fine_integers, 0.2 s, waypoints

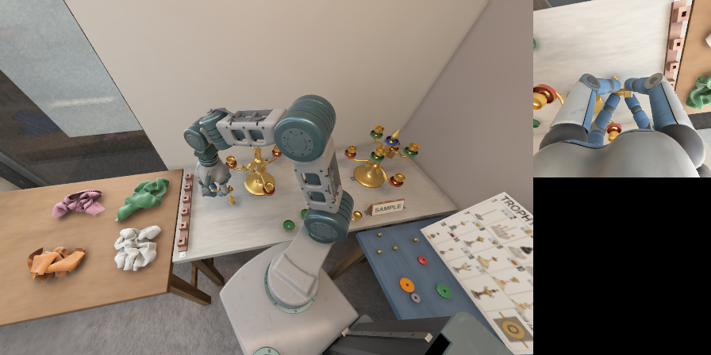R 447 56 975, 2 4 -100, 97 25 3, 18, tips 0 -16 157, 19 0 157, 0 20 157, -18 0 157. Base. Head -33 51. Camera 4 122 1550, 53 -34 -77, -54 -84 0
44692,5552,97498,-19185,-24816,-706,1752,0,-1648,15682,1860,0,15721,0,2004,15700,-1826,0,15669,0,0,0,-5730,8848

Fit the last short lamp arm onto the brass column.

45359,-5700,103044,-19848,-24329,-436,304,0,38,14790,-726,0,14228,0,-669,14200,646,0,14267,22,0,2,-5591,8848
